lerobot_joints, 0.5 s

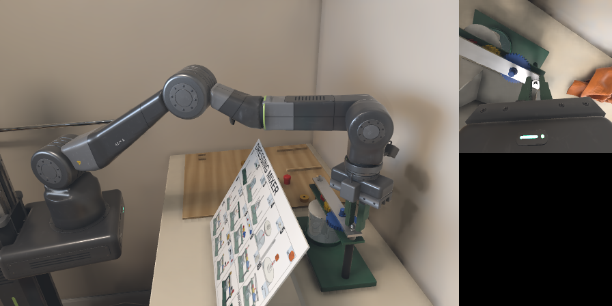R joints 26 69 19 0 92 -51, 704 -390 169, 1 0 -100, 42 -91 1, 15. Torso joints 531. Base. Camera 332 -893 632, 19 88 -44, 97 -23 -5
{"j1.pos": 26.2, "j2.pos": 69.2, "j3.pos": 18.8, "j4.pos": -0.1, "j5.pos": 91.5, "j6.pos": -51.1, "grip.pos": 13, "t1.pos": 531.4, "forward.pos": 0.0, "left.pos": 0.0, "turn_left.pos": 0.0}

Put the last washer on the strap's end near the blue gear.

{"j1.pos": 26.2, "j2.pos": 69.6, "j3.pos": 19.0, "j4.pos": -0.1, "j5.pos": 91.1, "j6.pos": -51.1, "grip.pos": 23, "t1.pos": 531.3, "forward.pos": -0.2, "left.pos": 0.0, "turn_left.pos": 0.0}
